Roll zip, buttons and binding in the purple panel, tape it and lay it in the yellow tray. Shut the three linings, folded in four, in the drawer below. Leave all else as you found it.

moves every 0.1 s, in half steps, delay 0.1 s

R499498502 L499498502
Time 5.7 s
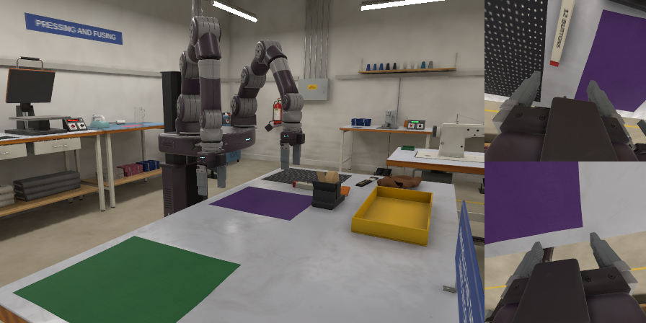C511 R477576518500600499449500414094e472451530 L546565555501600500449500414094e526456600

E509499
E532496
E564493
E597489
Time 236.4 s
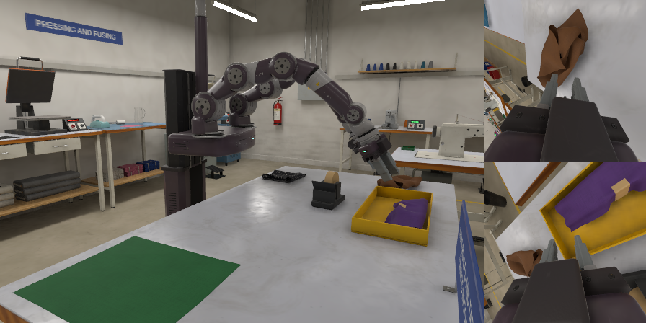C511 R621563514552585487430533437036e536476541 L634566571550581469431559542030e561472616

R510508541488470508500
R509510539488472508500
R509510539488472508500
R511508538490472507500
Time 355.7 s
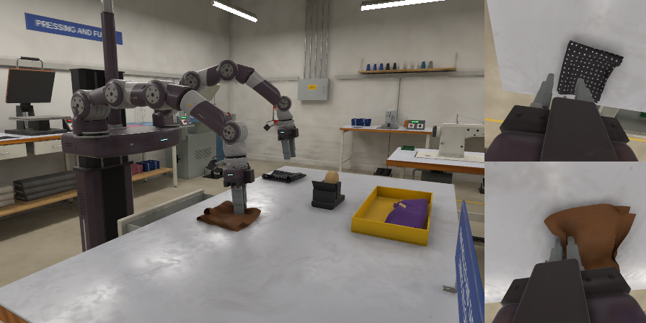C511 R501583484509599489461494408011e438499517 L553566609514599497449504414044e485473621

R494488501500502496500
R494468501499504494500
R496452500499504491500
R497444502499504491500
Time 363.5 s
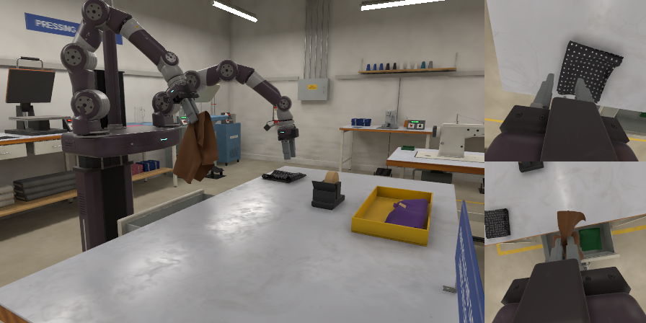C511 R463521539546585473448500414010e379432552 L553566609514599497449504414044e486473621

hold
hold
hold
hold
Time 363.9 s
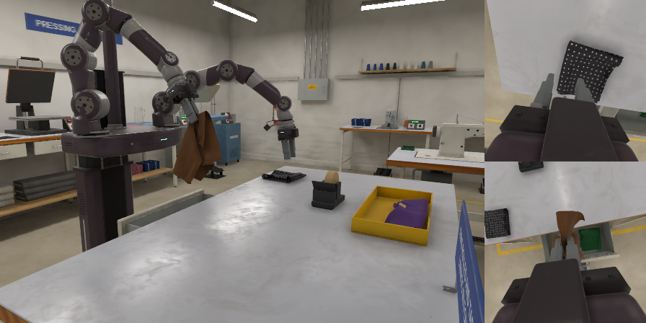C511 R462521539546585473448500414010e379432552 L553566609514599497449504414044e486473621

hold
hold
hold
hold
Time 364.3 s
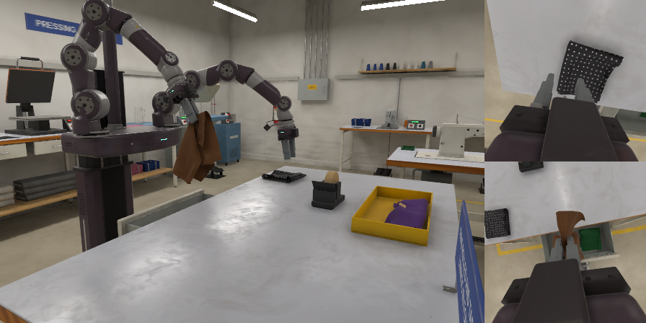C511 R462521539546585473448500414010e379432552 L553566609514599497449504414044e486473621

hold
hold
hold
R502480496499500498500e500490500 L483490483494506494496e500504500
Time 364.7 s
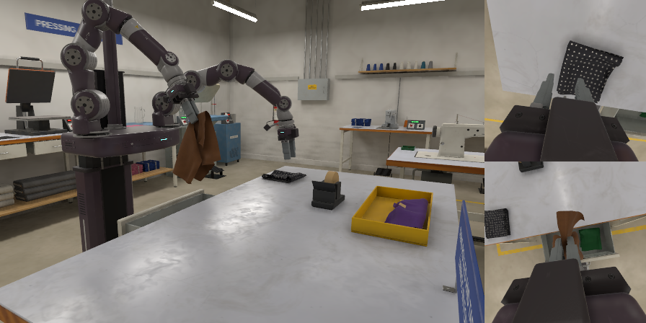C511 R462521539546585473448500414010e379432552 L553566609514599497449504414044e486473621

R509462492498500497500e495486499 L469484465488512491500
R510454489497500495500e492490498 L462480460484514489500
R512452488496500493500 L462480460484514489500
R515450486496500493500 L461480458483514487500
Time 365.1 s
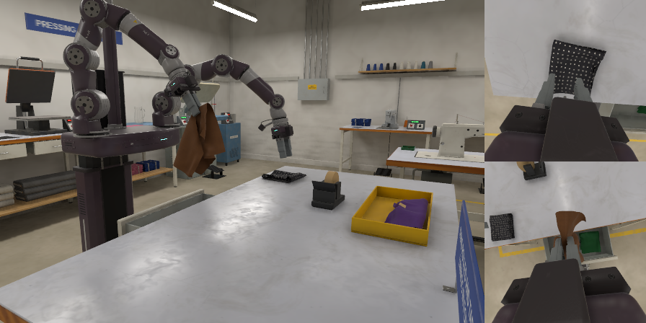C511 R465513537548583471449500414010e378430552 L547563602519597487442500419040e480468620

R517450485497500495500 L460482456483516487500
R522452482497500495500e497500499 L458480453483516487500e479458496
R529456478496500493500 L457480451481516488500
R536460474496500493500 L454482451480518486500
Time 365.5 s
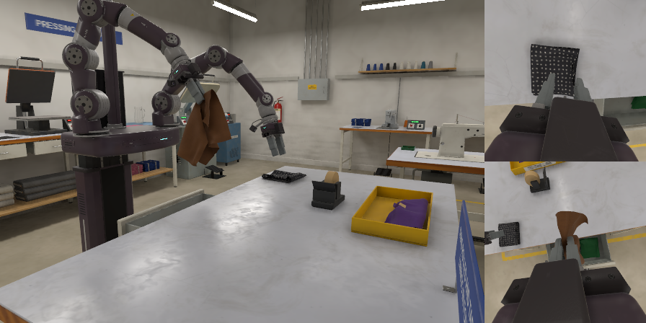C511 R470503534551580470449500414010e376430551 L538559592526592472433497426040e474459620

R541466471496500493500 L453482449480518486500
R544472469495500491500 L450484448480518486500
R545478466495500491500 L449486447479520485500
R548482467495500491500 L449488447479520485500
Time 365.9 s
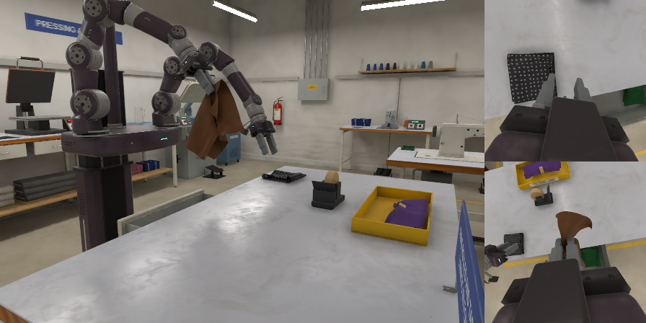C511 R479496527555577467449500414010e381430550 L528556581531584455423495437040e466456619

R549484466495500491500 L450490448479520485500
R548488467495500491500 L450492451480518486500
R546490468495500491500 L450494451480518486500e471518499
R544490469496500493500 L452494454480518486500e479516496
